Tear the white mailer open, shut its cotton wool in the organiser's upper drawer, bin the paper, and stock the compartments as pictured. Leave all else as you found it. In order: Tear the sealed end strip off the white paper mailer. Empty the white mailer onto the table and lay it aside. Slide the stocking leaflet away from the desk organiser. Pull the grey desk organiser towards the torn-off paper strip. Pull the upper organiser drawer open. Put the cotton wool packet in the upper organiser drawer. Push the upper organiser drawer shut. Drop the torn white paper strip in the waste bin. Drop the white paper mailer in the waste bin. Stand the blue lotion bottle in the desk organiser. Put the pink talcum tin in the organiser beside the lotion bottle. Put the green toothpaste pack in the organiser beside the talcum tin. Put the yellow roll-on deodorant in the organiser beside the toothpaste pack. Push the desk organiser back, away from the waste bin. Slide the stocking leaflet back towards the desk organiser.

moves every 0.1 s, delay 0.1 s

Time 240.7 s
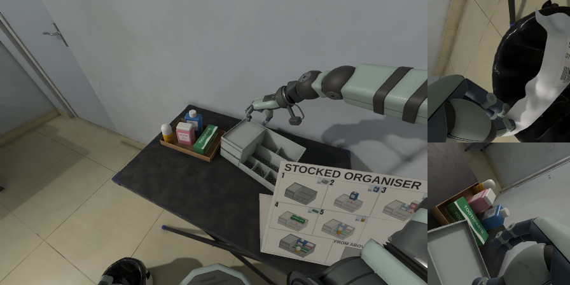C547 R538593363498598520409490541040t512513605i520566606m506565605r492534555e594530284 L380749254460590481490475404000t512466605i522460605m505459606r492464547e396630222 E488546

L500504500
hold
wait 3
Lt501490496i497505498m500506497
Lt501502499i500494501m501494500r500501503
Lt500521501i500475503m501478501r500502506
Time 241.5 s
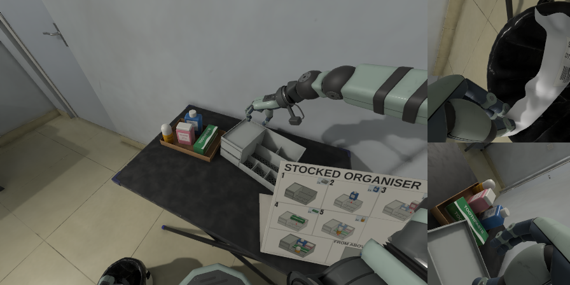C547 R538593363498598520409490541040t512513605i520566606m506565605r492534555e594530284 L380751254460589481490475404000t512466605i522460605m505459606r492464547e401634223 E488546

Lt500531500i500466501m500469500r500501506
Lt500527500i499470499m500476499r500501505
Li498484498m499484498r500500504
Li499492498
Lr500500501
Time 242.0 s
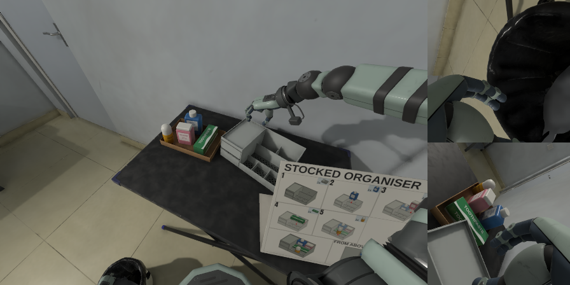C547 R538593363498598520409490541040t512513605i520566606m506565605r492534555e594530284 L380751254460589481490475404056t512496605i521427606m505427606r492466555e401634223 E488546

hold
hold
L500498499
L500494499
L500490500
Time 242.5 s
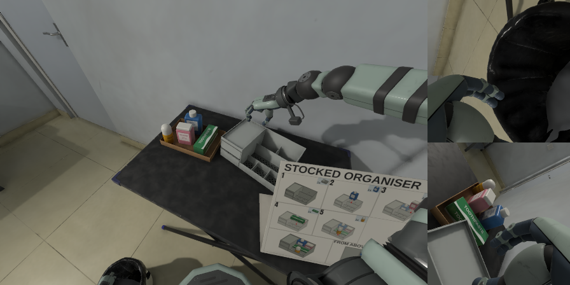C547 R538593363498598520409490541040t512513605i520566606m506565605r492534555e594530284 L380751254460589481490475404062t512498605i520423605m505423605r492466556e400633223 E488546

L500488500
L500489499
hold
L501498500
hold
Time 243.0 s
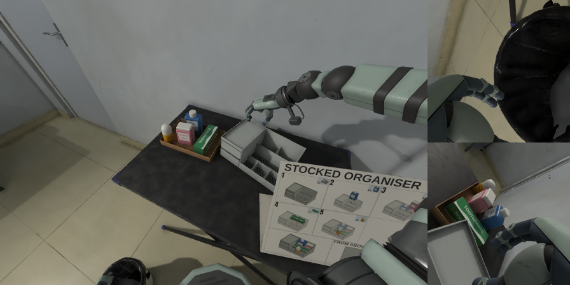C547 R538593363498598520409490541040t512513605i520566606m506565605r492534555e594530284 L380746254460589481490475404062t512498605i520423605m505423605r492466556e395629222 E488546

hold
R503489500500500502500 L495485505502504497500
R505479502501501503500 L489471512504508493500
R506474502501501503500 L485460516505510490500e473465494
R506474502 L484455519506511488500
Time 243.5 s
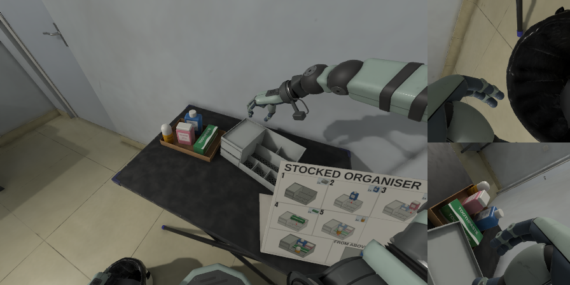C547 R540587364496598520410487541040t512513605i520566606m506565605r492534555e595529282 L377738258464593487481479404062t512498605i520423605m505423605r492466556e390623221 E488546

R506475502500501502500e501499497 L482453520507512488500
R506475502500501503500 L482453520507513488500
R507475502500500503500 L482453520507512488500
R507475502501500502500 L482453519507512488500
R506475502501501502500 L483453520507512488500
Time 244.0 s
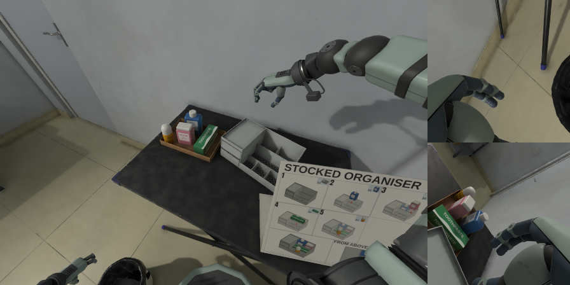C547 R543574365492597521411483542040t512513605i520566606m506565605r492534555e595528280 L368713270485599506457499410062t512498605i520423605m505423605r492466556e379604219 E488546

R506475502500501503500 L483453520507512488500
R506476502500501503500 L483453521507512488500
R506480502 L483453521506512488500
R504488501501500501500 L487453522506512490500
L491454523506511492500
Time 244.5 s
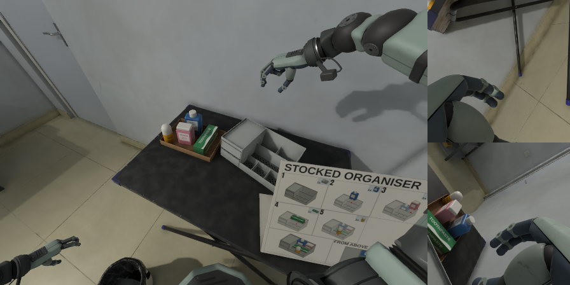C547 R545562367488597521412480543040t512513605i520566606m506565605r492534555e594526279 L359688282509598519439520423062t512498605i520423605m505423605r492466556e376596222 E488546

L498454526505509495500
L504454528504507498500
L511456529504506502500
L516458530504504505500
L519458530503503507500e498482497
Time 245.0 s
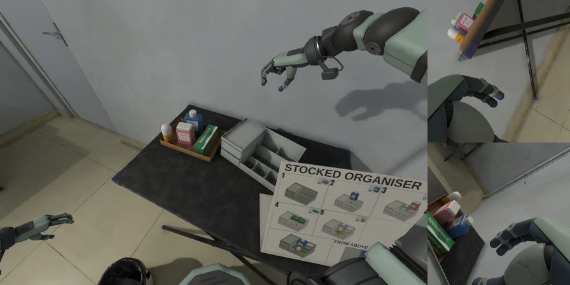C547 R545561367488597522412479543040t512513605i520566606m506565605r492534555e594526279 L360663297516596525430529435062t512498605i520423605m505423605r492466556e375586227 E488546

L520458530502503508500
L521459531502503507500
L521459531503503507500
L521459531503503507500
L520459531503503508500
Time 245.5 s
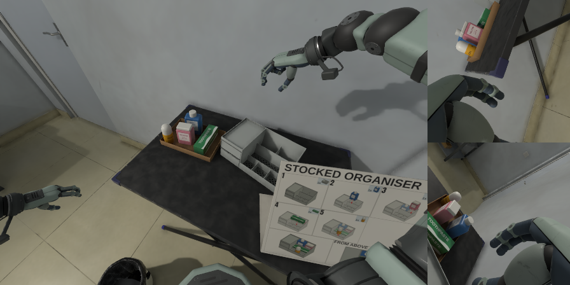C547 R545561367488597522412479543040t512513605i520566606m506565605r492534555e594526279 L370641314503595530423521440062t512498605i520423605m505423605r492466556e374578227 E488546

L520459531502502508500
L520460530502502507500
L520460530503503507500
L520459530503503507500
L520459530503503508500
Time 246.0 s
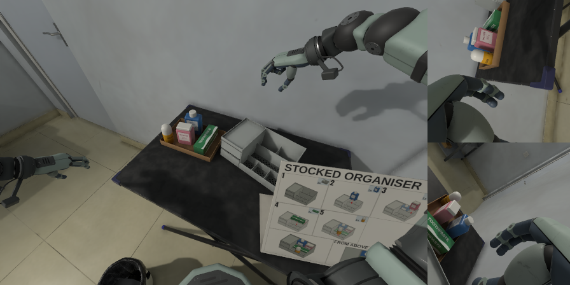C547 R545561367488597522412479543040t512513605i520566606m506565605r492534555e594526278 L381620331491594534417512445062t512498605i520423605m505423605r492466556e375570236 E488546

L520461529503502508500e511483529
L516468524502502506500
L512477517501502504500
L506487508501501502500
L502496501
